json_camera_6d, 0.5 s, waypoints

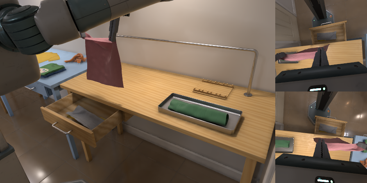R -124 -260 992, -19 88 43, -78 -40 47, 2. L -302 -309 1110, 10 97 21, -78 -6 62, 2. Base. Camera 1419, -8 -87 -48
{"right": {"position": [-0.124, -0.260, 0.992], "rotation": [-0.590, 0.242, -0.770, -0.784, -0.401, 0.474], "gripper": 0.002}, "left": {"position": [-0.302, -0.309, 1.110], "rotation": [-0.614, 0.228, -0.756, -0.783, -0.055, 0.619], "gripper": 0.002}, "base": [0.000, 0.000, 0.000]}

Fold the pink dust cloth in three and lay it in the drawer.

{"right": {"position": [-0.125, -0.259, 0.992], "rotation": [-0.592, 0.241, -0.769, -0.783, -0.396, 0.479], "gripper": 0.003}, "left": {"position": [-0.306, -0.309, 1.113], "rotation": [-0.610, 0.233, -0.758, -0.787, -0.064, 0.614], "gripper": 0.003}, "base": [-0.069, 0.086, 0.000]}
